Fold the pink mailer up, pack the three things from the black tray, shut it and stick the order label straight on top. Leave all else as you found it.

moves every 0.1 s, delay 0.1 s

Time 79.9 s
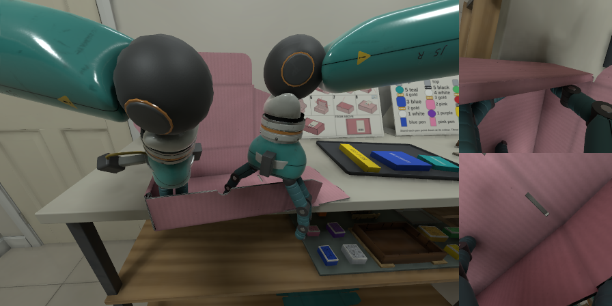C525 R516553308493600504584508447126t500419641i512569647m488568647e590481284 L471545317471577557474437573051t500527644i512457646m488460646e415481285 E500525

R506509501t500524508 Lt500524501i500498502m500484500
Rt500526508 Lt500516500i500497502m500482500
Rt500528508 Lt500508500i500495502m500480500
Rt500529508 Li500494502m500478499
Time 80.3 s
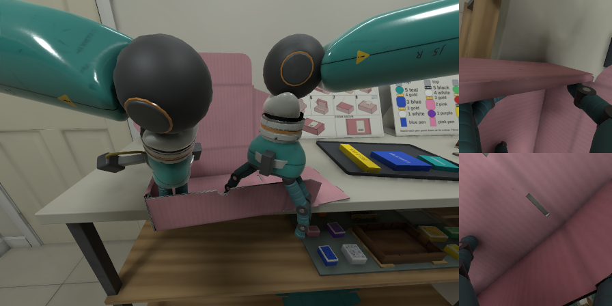C525 R516552308493600504584508447126t500422642i512569647m488569647e590480284 L471545317471577557475437573075t500550645i512456646m488459646e415481285 E500525

Rt500530507 Lt500503500i500493502m500477499
Rt500530507 L491513501500501503500i500492502m500476498
Rt500531507i500499500 Li500491502m500474498
Rt500531506 L491514500t500502500i500490501m500473497
Rt500531506 Li500490501m500472496
Rt500532506 Li500489501m500471496
Li500488500m500470495
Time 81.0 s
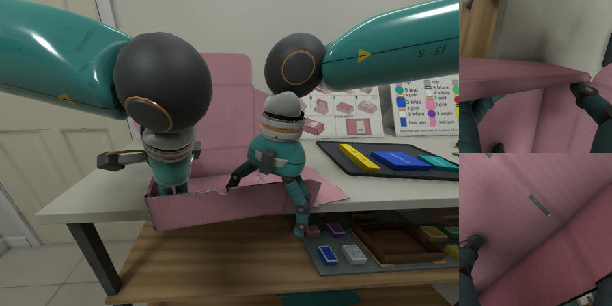C525 R515552308491600504584510447124t500427645i512569647m488569647e590480283 L470544318471577557474436572080t500552645i512454647m488456647e415481285 E500525

Rt500532505 Li500487500m500468495
Rt500532505 Li500487500m500467494
Rt500532505 Li500486500m500467494
Rt500532505 Li500486500m500466494
Li500485500m500465493
Rt500532505 Lm500464493
Ri500501500 Li500485500m500463493
Rt500532504 Li500484500m500463492
Rt500530505i500502500m500502500 L492516498499502504500t500507500i500480499m500458490
R508515498495500493500i500502500 L492514498501503504500t500509499i500478498m500457488e500500500
R509516499495499493500t500528505 L492513497505503505500t500510499i500477498m500457488e503496502
